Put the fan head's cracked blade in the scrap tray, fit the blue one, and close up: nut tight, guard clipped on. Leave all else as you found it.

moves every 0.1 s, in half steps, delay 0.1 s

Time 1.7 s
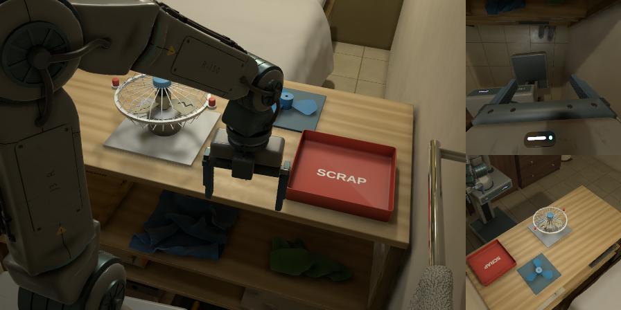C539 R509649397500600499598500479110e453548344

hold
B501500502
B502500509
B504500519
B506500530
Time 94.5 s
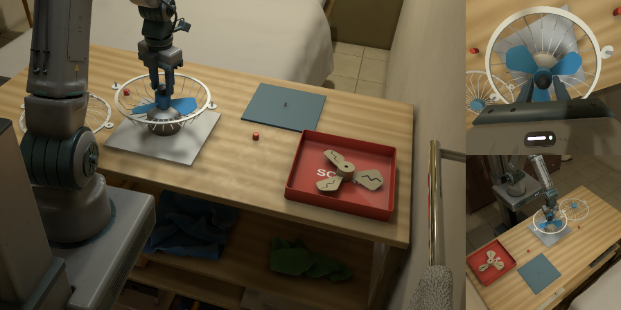C539 R459674522500600500591500459040e435558459

R502500501498370499500
R500500500499370497500
R498500499498372499500
R501500498500372500500
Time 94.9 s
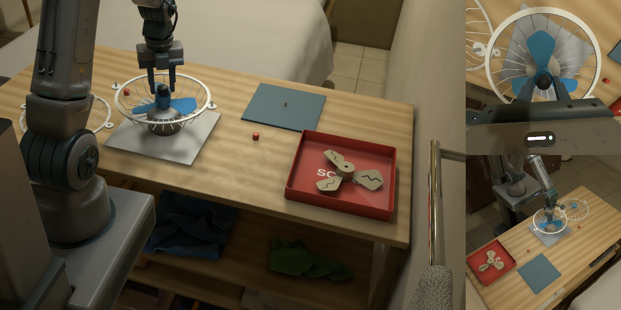C539 R459674522500600500589500545040e440558458

R500500500500372500500
R500500500500370500500
R500500500498370499500
R502500501499372497500
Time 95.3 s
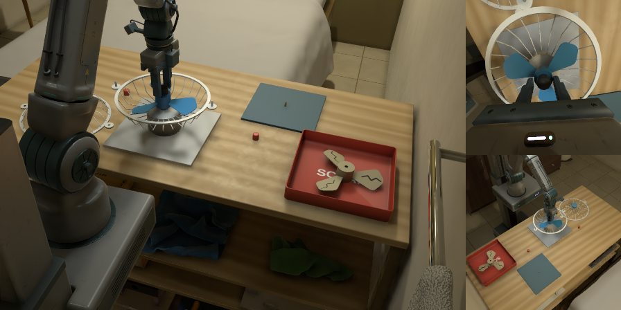C539 R459674522500600500521500598040e445558456

R500500500501376498500
R500500500500398500500
R501500498500428500460
R502500501500462500500
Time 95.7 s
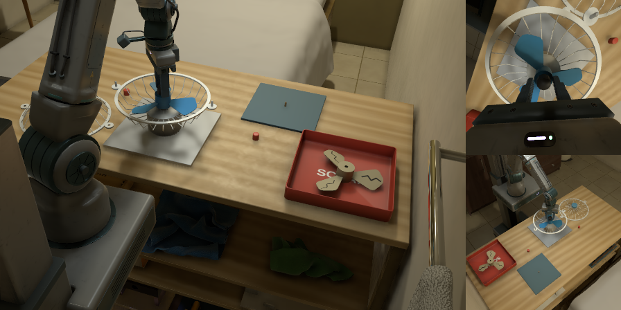C539 R459674522500600500452500588029e449559455

hold
R498500499500498500500
R498500499500506500500
R498500499500534500500
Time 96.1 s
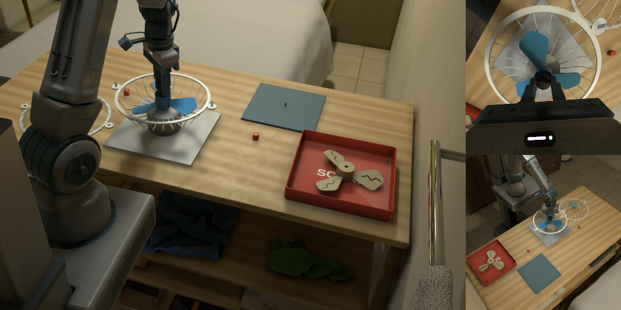C539 R459674522500600500447500585028e450559455

R498500499500570500500
R498500499502602501500
R498500499502620501500
R498500499502630501500
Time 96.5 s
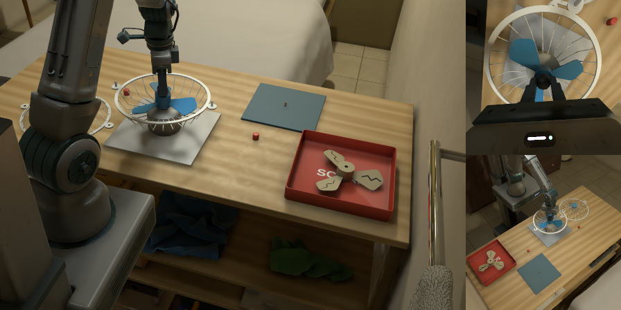C539 R459674522500600500505500600028e446558456

R498500499502632501500
R498500499502632501500
R498500499502632501500
R498500499502632501500
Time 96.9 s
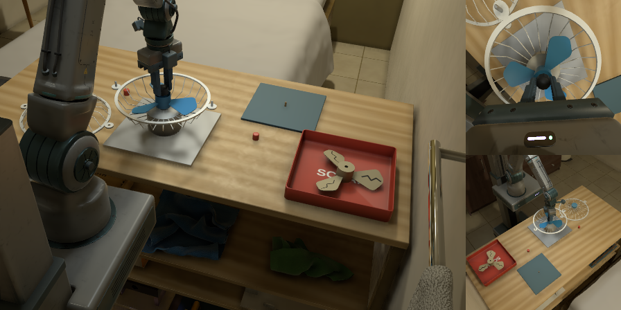C539 R459674522500600500581500558028e441558458

R498500499502632501500
R498500499502630501500
R498500499502630501500e469500510
R498500499501630503500
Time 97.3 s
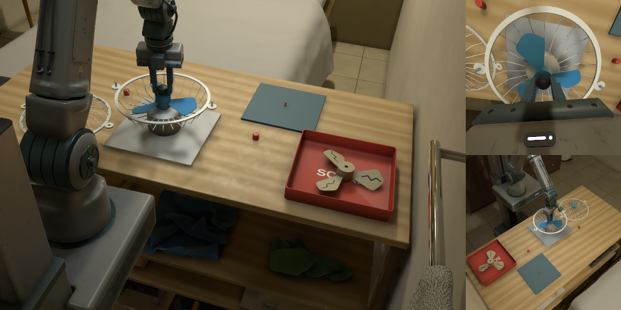C539 R459674522501600500596499473028e436558459

R498500499501630503500
R498500499501630503500
R498500499502630501500
R498500499502630501500
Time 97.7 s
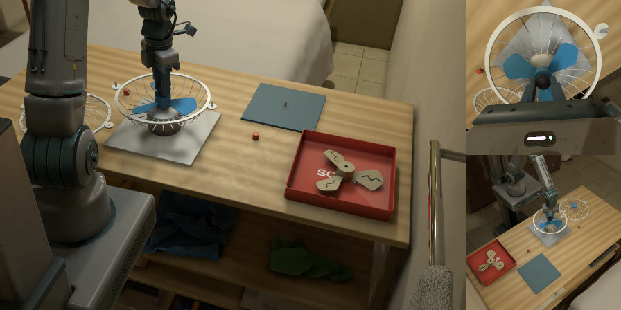C539 R459674522501600499539499408028e430558461

R498500499503630502500
R498500499503630502500
R498500499502630501500
R498500499502630501500
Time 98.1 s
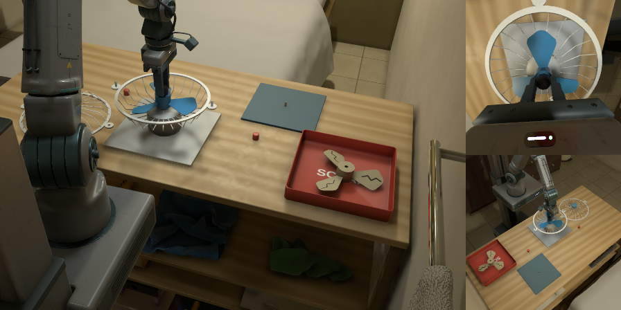C539 R459674522500600499453500412028e425559463

R498500499502626501500
R498500499502604501500
R498500499500574500500
R498500499500540500500
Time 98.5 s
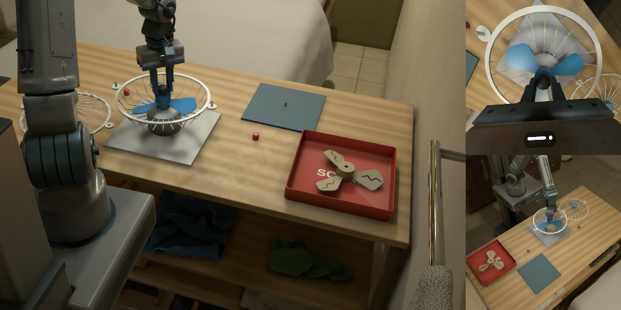C539 R459674522500600500406500465028e420561465

hold
hold
hold
R499500497500498500512
hold
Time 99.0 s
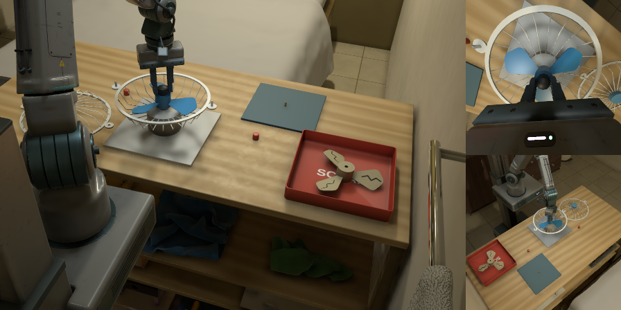C539 R459674522500600500404500471028e420561465

R498500499
R500500500
R500500500500482500500
R500500500500450500500
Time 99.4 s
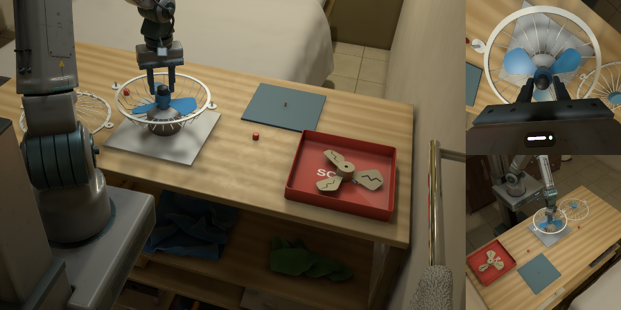C539 R459674522500600500405500470040e420561465

R502500501500414500500
R502500501500388500500
R500500500501376498500
R500500500499372497500
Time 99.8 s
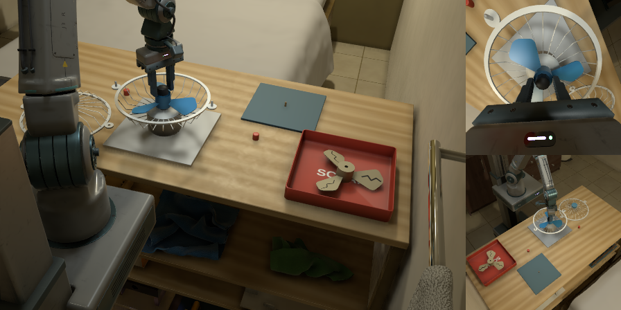C539 R459674522500600500439500421040e425559463

R500498500498372499500
R502498501498372499500
R501500498500372500500
R501500498500370500500
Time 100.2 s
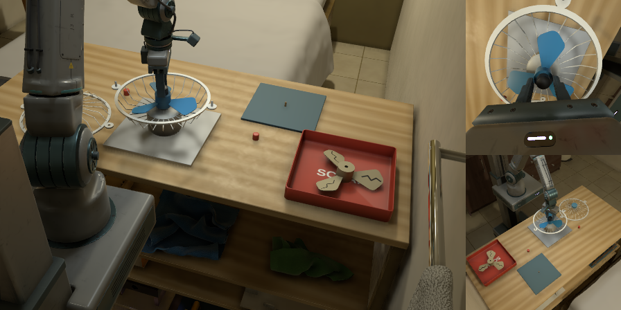C539 R459674522500600500522500403040e431558461

R500500500498370499500
R500500500498372499500
R500500500500372500500
R501500498500372500500
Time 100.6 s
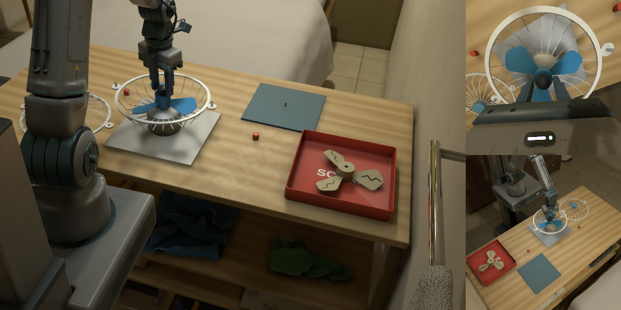C539 R459674522500600500590500456040e436558459

R500500500500372500500
R500500500499370497500
R500500500499370497500
R500500500498372499500
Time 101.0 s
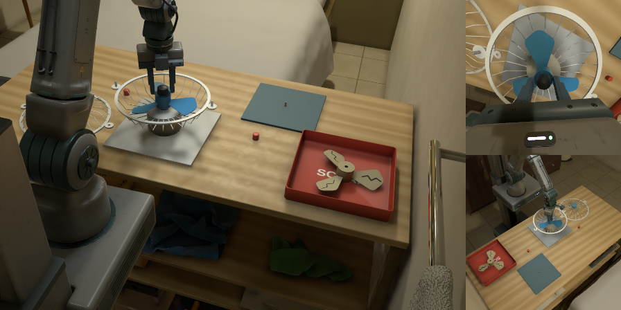C539 R459674522500600500591499542040e441558458

R500500500498372499500
R502500501500372500500
R500500500500370500500
R500500500500372500500
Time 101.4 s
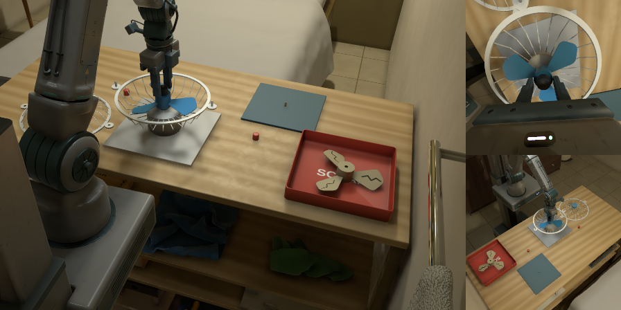C539 R459674522500600500525500597040e446558456

R500500500501386498500
R501500498501412498500
R500500500500444500460
R500500500500474500500
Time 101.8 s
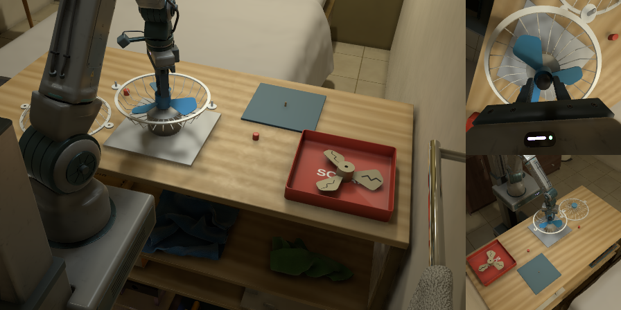C539 R459674522500600501456499590040e450559455

hold
hold
R500500500500520500500
R500500500500550500500
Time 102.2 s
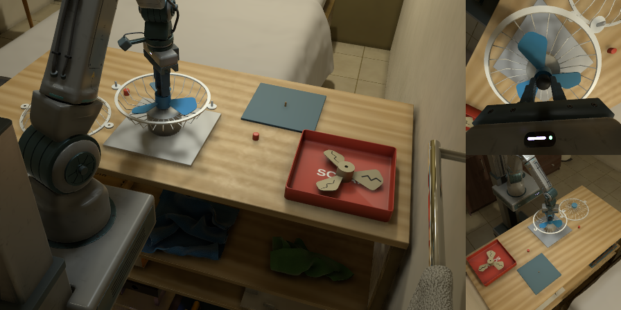C539 R459674522500600501450499587029e450559455

R500500500499584502500
R500500500499608502500
R500500500502620501500
R500500500500624500500
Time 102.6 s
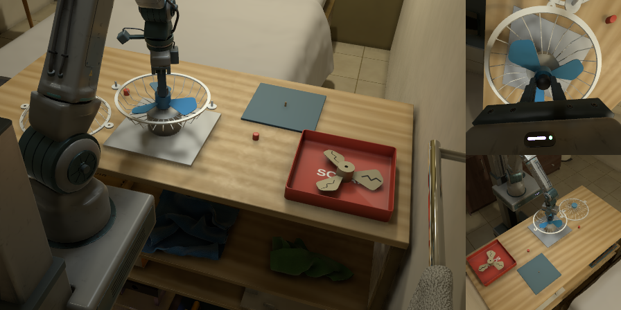C539 R459674522500600500497500600029e447558456

R501500498502624501500
R501500498502626501500
R501500498502626501500
R499500497502626501500e469500510
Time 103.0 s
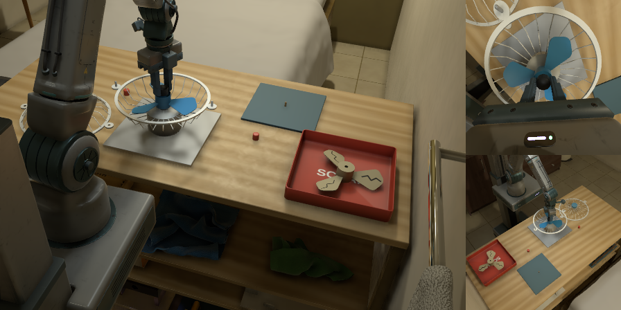C539 R459674522500600500581500559029e441558458

R499500497502624501500
R498500499499624502500
R498500499499624502500
R498500499501626503500
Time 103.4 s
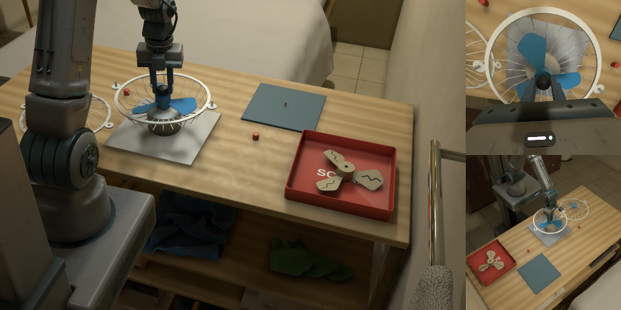C539 R459674522501600500598499478029e435558460

R498500499501626503500
R498500499501626503500
R498500499501624503500
R498500499502624501500
